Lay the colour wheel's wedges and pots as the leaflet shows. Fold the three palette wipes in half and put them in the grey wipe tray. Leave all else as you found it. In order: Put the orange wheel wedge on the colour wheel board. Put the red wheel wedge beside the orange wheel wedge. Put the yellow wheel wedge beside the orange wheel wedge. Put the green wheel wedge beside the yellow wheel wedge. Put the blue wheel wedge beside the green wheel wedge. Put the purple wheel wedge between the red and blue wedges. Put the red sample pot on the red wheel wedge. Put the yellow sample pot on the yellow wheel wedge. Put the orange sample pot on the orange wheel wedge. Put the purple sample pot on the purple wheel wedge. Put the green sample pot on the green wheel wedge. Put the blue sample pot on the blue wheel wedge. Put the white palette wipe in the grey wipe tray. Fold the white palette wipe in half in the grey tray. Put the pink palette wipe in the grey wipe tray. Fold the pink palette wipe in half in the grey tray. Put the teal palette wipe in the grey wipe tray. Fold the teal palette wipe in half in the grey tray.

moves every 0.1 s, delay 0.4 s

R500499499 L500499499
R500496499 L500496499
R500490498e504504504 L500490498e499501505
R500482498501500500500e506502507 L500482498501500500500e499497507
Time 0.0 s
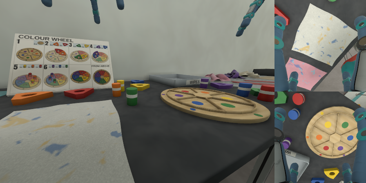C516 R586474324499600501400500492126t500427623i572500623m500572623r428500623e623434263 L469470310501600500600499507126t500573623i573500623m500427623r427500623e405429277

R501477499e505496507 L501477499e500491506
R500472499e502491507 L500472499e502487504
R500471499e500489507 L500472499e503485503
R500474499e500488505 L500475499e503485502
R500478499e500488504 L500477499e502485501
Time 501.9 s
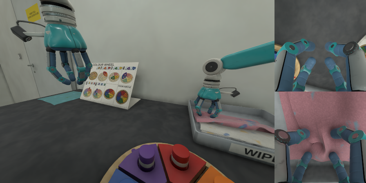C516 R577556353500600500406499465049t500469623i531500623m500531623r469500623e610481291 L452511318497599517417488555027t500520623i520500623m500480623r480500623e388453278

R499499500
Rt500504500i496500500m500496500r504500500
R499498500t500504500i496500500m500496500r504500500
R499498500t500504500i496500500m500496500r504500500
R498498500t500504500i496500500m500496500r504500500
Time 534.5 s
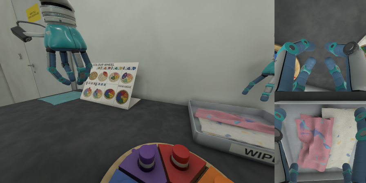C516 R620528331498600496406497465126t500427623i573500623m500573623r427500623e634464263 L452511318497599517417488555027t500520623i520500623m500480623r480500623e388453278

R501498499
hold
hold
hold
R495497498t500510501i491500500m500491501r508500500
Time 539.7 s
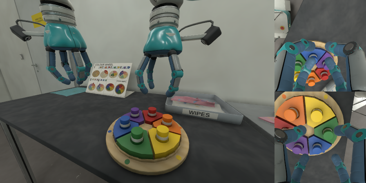C516 R510515307500600500406500465063t500462624i538500623m500538623r462500623e582457300 L452511318497599517417488555027t500520623i520500623m500480623r480500623e388453278

B462500482
B472500484
B482499486
hold
B501499497
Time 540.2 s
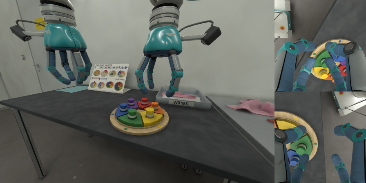C516 R510515308500600500406500465063t500462624i538500623m500538623r462500623e582457303 L452511318497599517417488555027t500520623i520500623m500480623r480500623e388453280

B506499510
B510499524
B514499539
R499499499 L499499499 B517500551
L498499500 B520502559
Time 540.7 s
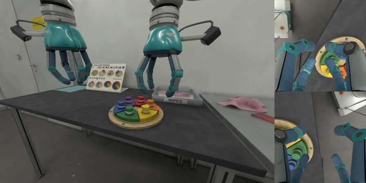C516 R510515308500600500406500465063t500462624i538500623m500538623r462500623e582457300 L452511318497599517417488555027t500520623i520500623m500480623r480500623e388453278

R499499501 B524504565
L499499500 B527506568
R499499500 B529508567
B531511563
B533513557
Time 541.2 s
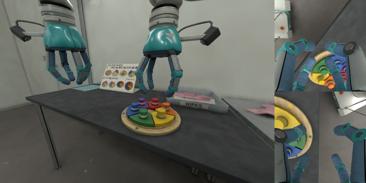C516 R510515308500600500406500465063t500462624i538500623m500538623r462500623e584457297 L451511318497599517417488555027t500520623i520500623m500480623r480500623e390453280

B534516557
B534518560
B534520559
R499499500 B533522557
B533525555
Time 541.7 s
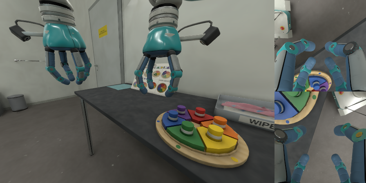C516 R509515308500600500406500465063t500462624i538500623m500538623r462500623e582457301 L451511318497599517417488555027t500520623i520500623m500480623r480500623e388453278

B531527552
B529529548
B526531541
B524533534
B520535527
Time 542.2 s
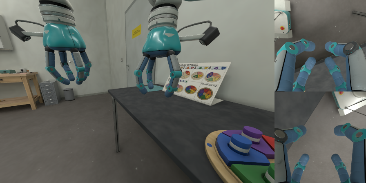C516 R509515308500600500406500465063t500462624i538500623m500538623r462500623e584457296 L451511318497599517417488555027t500520623i520500623m500480623r480500623e389453279

L500499500 B516537520
B512538511
R501498498 B508540502
L501498498 B503541493
B500542484
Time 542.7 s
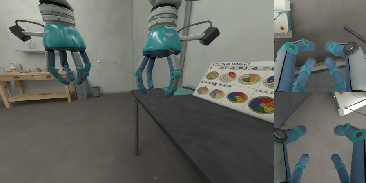C516 R509515308500600500406500465063t500462624i538500623m500538623r462500623e583457298 L451511318497599517417488555027t500520623i520500623m500480623r480500623e389453278

B502542484
B509541490
B518541486
B527541484
B535540485
